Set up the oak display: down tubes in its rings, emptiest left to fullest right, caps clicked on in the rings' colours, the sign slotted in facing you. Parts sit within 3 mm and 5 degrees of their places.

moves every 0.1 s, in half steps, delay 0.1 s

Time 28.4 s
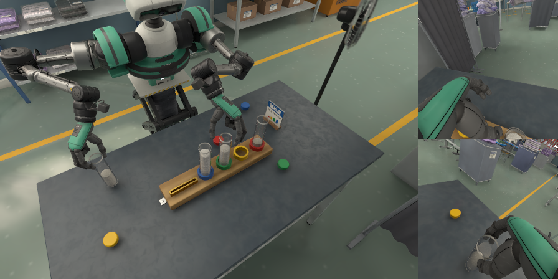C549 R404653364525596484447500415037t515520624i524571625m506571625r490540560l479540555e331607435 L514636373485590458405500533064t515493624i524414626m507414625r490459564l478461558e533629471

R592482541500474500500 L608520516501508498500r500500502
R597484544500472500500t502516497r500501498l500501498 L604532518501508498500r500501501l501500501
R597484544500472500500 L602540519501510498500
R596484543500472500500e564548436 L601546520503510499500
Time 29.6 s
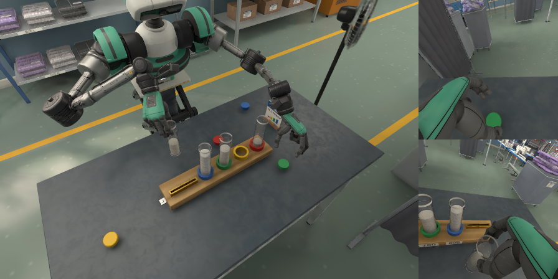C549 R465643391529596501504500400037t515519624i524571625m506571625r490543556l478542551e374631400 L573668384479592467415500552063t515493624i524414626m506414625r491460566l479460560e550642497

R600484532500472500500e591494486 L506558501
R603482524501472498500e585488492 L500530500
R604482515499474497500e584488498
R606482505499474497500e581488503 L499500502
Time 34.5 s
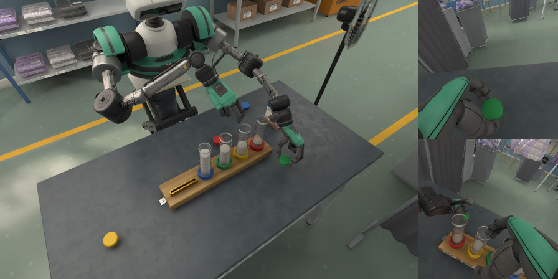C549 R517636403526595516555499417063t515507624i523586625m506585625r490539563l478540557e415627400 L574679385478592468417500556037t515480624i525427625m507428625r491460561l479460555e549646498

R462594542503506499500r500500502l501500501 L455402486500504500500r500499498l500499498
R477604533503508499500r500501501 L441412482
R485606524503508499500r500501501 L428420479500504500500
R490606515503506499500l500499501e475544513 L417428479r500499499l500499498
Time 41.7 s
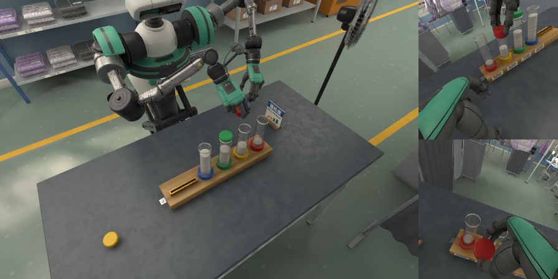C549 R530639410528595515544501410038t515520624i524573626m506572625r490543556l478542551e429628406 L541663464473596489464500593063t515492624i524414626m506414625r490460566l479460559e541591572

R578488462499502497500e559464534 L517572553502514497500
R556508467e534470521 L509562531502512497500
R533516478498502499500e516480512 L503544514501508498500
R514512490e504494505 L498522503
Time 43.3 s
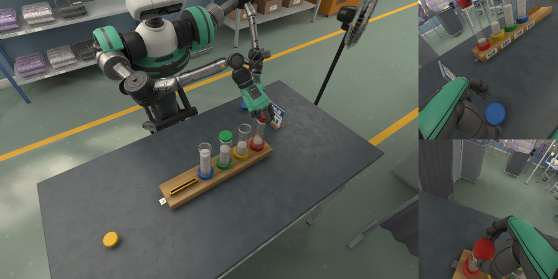C549 R548640401528595514542500409038t515520624i524573626m506572625r490543556l478542551e441618412 L546683475473596493474500597063t515492624i524414626m506414625r490460566l479460559e542595574

R500510500e497500498 L500510500
R500510500 L500512500
R500508500 L500510500
R500510500 L500510500
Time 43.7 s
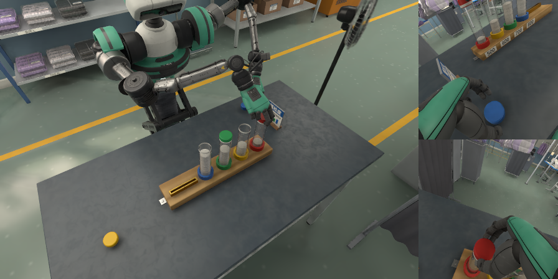C549 R548641401529595514542500409038t515520624i524573626m506572625r490543556l478542551e440618412 L546686475473596493474500597063t515492624i524414626m506414625r490460566l479460559e543596573

R500514500 L500512500
R500518500 L500510500
R501522498
R501524498
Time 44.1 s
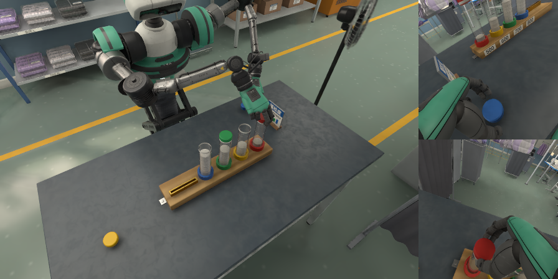C549 R548642402529595513542500409038t516520624i524573626m506572625r490543556l478542551e440618412 L546688475473596493474500597063t515492624i524414626m506414625r490460566l479460559e543597572

R501530498
R501534498
R501538498
R503542499
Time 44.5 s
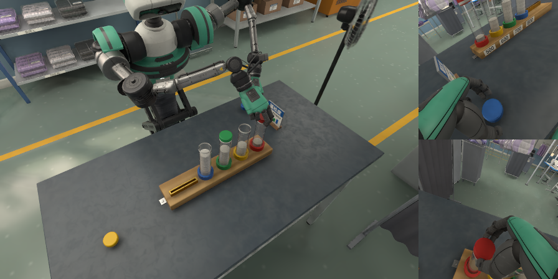C549 R547642402530594513543499410038t517520624i525573626m506572625r490543556l478542551e440619411 L545688475474596493474500597063t515492624i524414626m506414625r490460566l479460559e543597572

R504502498501500503500
hold
hold
hold
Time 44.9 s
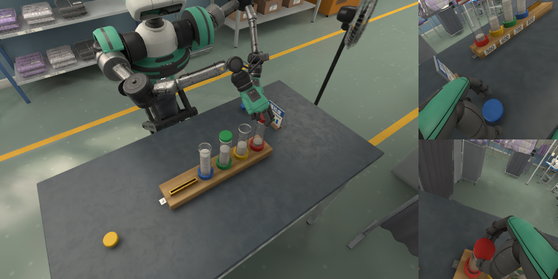C549 R548642401530594514543500410038t516520624i524573626m506572625r490543556l478542551e440619412 L546688475473596493474500597063t515492624i524414626m506414625r490460566l479460559e543597572

R498506499
hold
hold
R501506498501504503500t501523495i498488498m500489497 L501506498t500495500i500504500m500504500
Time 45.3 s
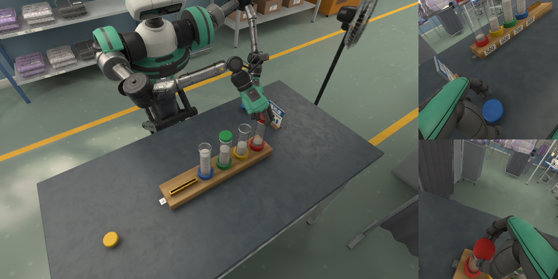C549 R548642401530595514543500410038t516520624i524573626m506572625r490543556l478542551e440619412 L546688475473596493474500597063t515492624i524414626m506414625r490460566l479460559e543597572

R500504500501506503500t500504500i500498500m500498500 L499508497t500490500i500509500m500510500
Rt500499500i500501500m500501500 L499506497t500488500i500512500m500512500
Rt500499500i500502500m500502500 Lt500489500i500512500m500512500
Rt500499500i500502500m500502500 Lt500490500i500512500m500512500
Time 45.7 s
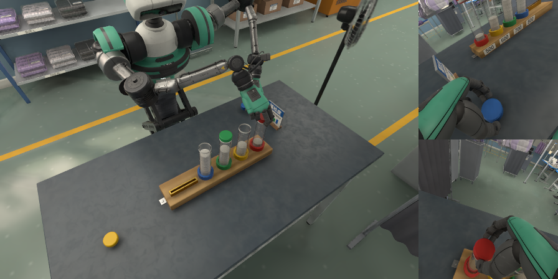C549 R548642401529595513540500409042t516517624i524574626m506574625r490543556l478542551e441619412 L546689475473596493474500597042t515482625i524425626m506426625r490460566l479460559e544597572

R500500500t500499500i500503500m500502500 Lt500496499i499503499m500501499
R498486499t500494500i500506500m500507500r500499502l500499502 Lt501481495i498508497m500506497r500499498l500500498
R492470495500502500500t499489499i500511499m500512500r500499504l500499503 Lt503466490i498513496m499511495r500500497
R471466482500506500500t499491500m500509500r500497505l501498506 Lt504464488i498517496m499515495l501500497
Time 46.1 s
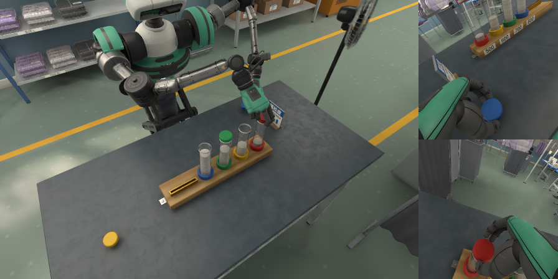C549 R547640401529595513540500408050t516514625i524579626m506578625r490542557l478541552e441618412 L546689475473596493474500597039t515481624i524426625m506427625r490460565l479460558e544597572

R446474469500510500500t499496500i499505500m500505500r500499506l500499504 L499496502t504464488i498520495m499518494r500500497
R424480455501514498500e440498460 L498476499500498500500i498521495m500518494r500500497l501499498
R412484448501516498500r500500504l500500502e429500458 L495452492500496500500t503465488l500500498
R408486443500516500500e427502462 L488430478500494500500r500500497l500500498
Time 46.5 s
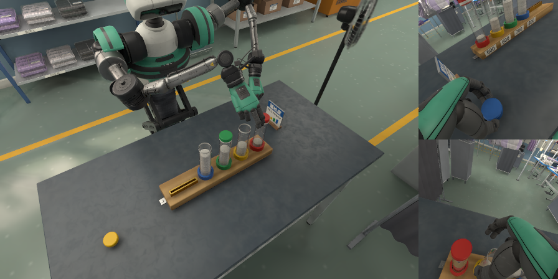C549 R535635394531594511532500405063t515507624i523586626m506585625r490541563l478540556e433617407 L546686474473596493473500596038t515480624i524427625m506428625r490460561l479460555e543596572

R408492443500516500500r500500502e427508466 L479418461500492500500
R409496441500516500500l500500502e425510472 L469418443500490500500r500499497l500499498
R410498439500516500500e427508478 L463426430502490501500
R412502438500518500500e426508482 L459436422502490501500
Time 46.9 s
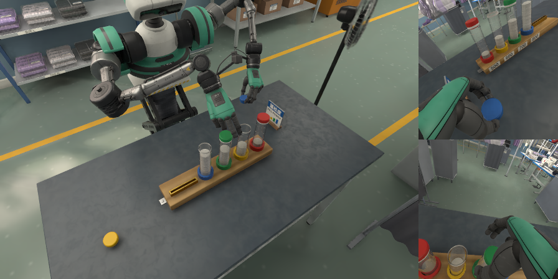C549 R515633381533594507521500402063t515508624i523586626m506586625r490541566l478539559e417619399 L541669465474596491467500594038t515480624i524427625m506428625r490460558l478459553e542593572

R415508440500516500500l501500501e429510486 L458442420499488502500r500499498l500499498
R420510443500514500500e433510491 L462446422497488501500
R426510445500514500500e439508495 L466452427499488502500e552660405
R426514445500516500500e442508499 L464454426500490500500r500498499e538648375
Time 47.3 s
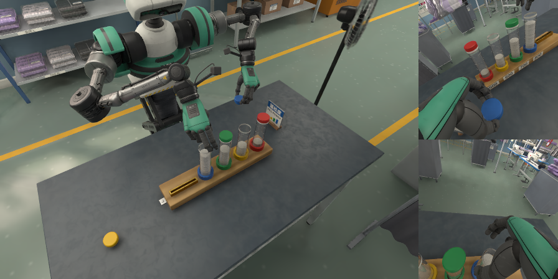C549 R497635369534594502509499400063t515508624i523586626m506586625r490541566l479539560e401621396 L533657448475596489459500591038t515480624i524427625m506428625r490459556l478458551e553612562

R421518441500516500500e438510501 L459450418500490500500e523612347
R417522436500516500500e436510505 L452448414501490498500e509572338
R417526436500516500500e438510509 L450448414501490498500
R417526436501516498500e441510511 L450450414501490498500
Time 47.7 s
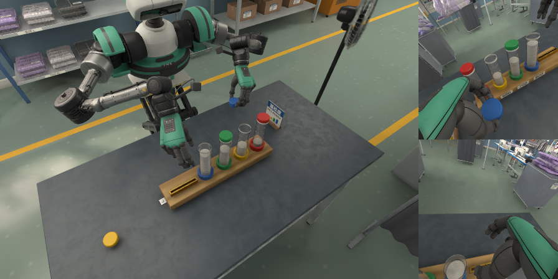C549 R481639356534594498497499400063t515508624i523586626m506586625r490541566l479539560e387623397 L524646431475596487452499587038t515480624i524427625m506428625r490457556l478458551e559637532

R418530439500516500500e443508512 L452452414500488500500
R419530440500518500500e447506514 L453456412498488499500
R419532440500518500500e450506516 L455460410498488499500
R418532442500516500500e452506517 L454468408498490499500
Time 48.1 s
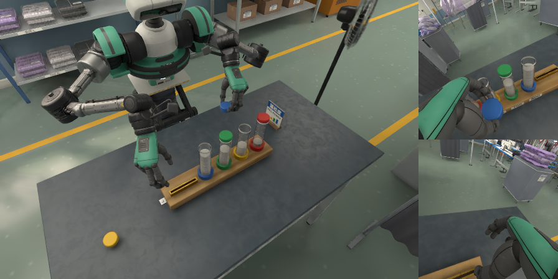C549 R463645342534594494485500401063t515508624i523586626m506586625r490541566l479539560e375625399 L514636412477596485444499583038t515480624i524427625m506428625r490457556l478458551e554636502

R418536442500516500500e453506518 L453478405498490499500
R418538442498516499500e459504517 L454488403498488499500
R418538442498518499500 L455496401497488501500
R421542446501518498500 L457508403499488502500
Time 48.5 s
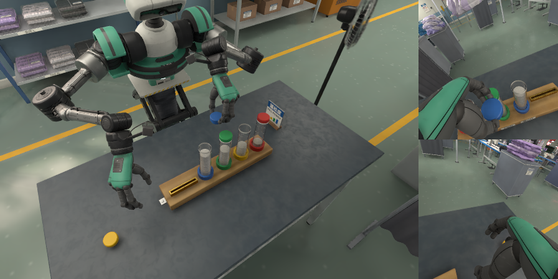C549 R445653330534593490473499404063t515508624i523586626m506586625r490541566l479539560e365626403 L504632391479596484437499578038t515480624i524427625m506428625r490457556l478458551e544630481

R421544449501516498500 L459518406498488499500
R421550449498516499500 L468526423498490499500
R423552450498518499500 L479530447497494501500
R431558455500518500500 L490524470497496501500
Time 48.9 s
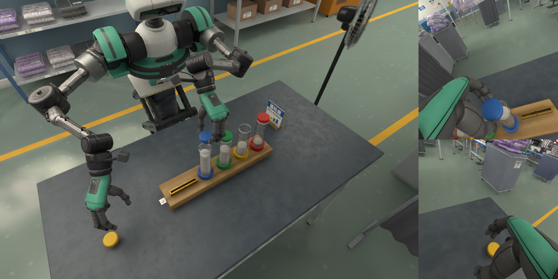C549 R428663318534593486461500408063t515508624i523586626m506586625r490541566l479539560e359627406 L496636373480597483431499573038t515480624i524427625m506428625r490457556l478458551e530626468

R438566459500516500500 L499512487
R454566471498514499500 L501504498
R473556486498510499500e502508501
R489536495499506502500
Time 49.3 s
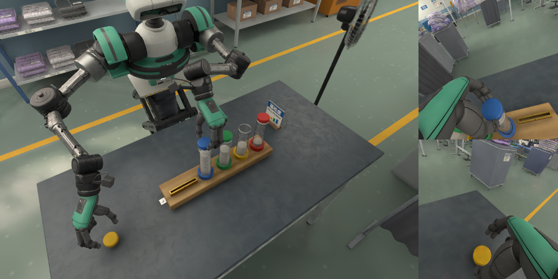C549 R416677310533593482451500413063t515508624i523586626m506586625r490541566l479539560e358630407 L496638370480596481430500572038t515480624i524427625m506428625r490457556l478458551e527626466

R498514499
R500504500500502500500
hold
hold
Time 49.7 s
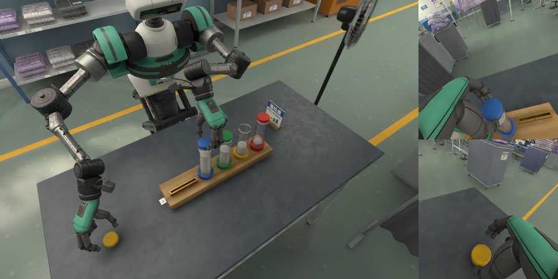C549 R415680310532593481449500414063t515508624i523586626m506586625r490541566l479539560e359631407 L496638371480596481430500572038t515480624i524427625m506428625r490457556l478458551e527626466

R502502501 L499500502
R502506501 L498504503
R502510501 L500508504
R500510500 L501510503
R500510500 L499510502
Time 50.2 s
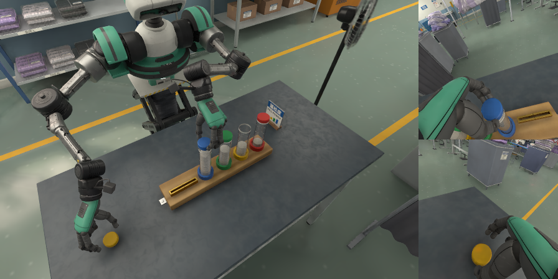C549 R415682310532593481449500414063t515508624i523586626m506586625r490541566l479539560e359631407 L496639371480596481430500572038t515480624i524427625m506428625r490457556l478458551e527627466

R500510500 L499510502
R502510501 L500510500
R502510501 L500510500
R500512500 L500510500
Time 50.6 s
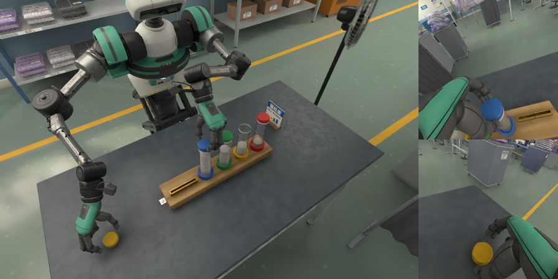C549 R415684310532593481450500414063t515508624i523586626m506586625r490541566l479539560e359632407 L495642371480596481430500572038t515480624i524427625m506428625r490457556l478458551e528628467

R500512500 L500508500
R499510502 L500510500
R500508500 L500514500
R498506499 L500518500e505502503
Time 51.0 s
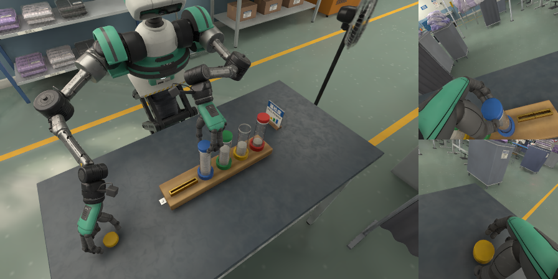C549 R416686310532593481450500414063t515508624i523586626m506586625r490541566l479539560e360633407 L495643371480596481431500572037t515480624i524427625m506428625r490457556l478458551e528629467

L500522500
L500526500
L500530500
R502500497 L501534498
